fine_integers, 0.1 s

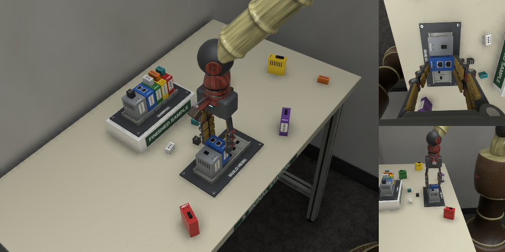R 631 221 973, 1 0 -100, 99 -17 1, 55. Camera 245 895 1842, 40 -57 -72, -86 -50 -8
63147,22091,97297,23940,20190,112,5508

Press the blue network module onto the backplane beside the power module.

63107,21938,97313,23943,20192,111,4721
